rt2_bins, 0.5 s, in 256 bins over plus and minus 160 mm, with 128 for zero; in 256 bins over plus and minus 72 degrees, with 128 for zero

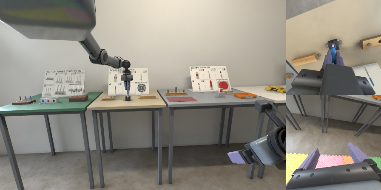R 444 -306 83, 42 64 -65, 91 -30 30, 94. L 463 656 107, 1 0 -100, -60 80 0, 15. Base. Camera 12 -477 340, 46 86 -24, 88 -47 -2

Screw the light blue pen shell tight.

0 128 128 128 128 128 128 0 127 128 128 128 128 64 230 128 128 128
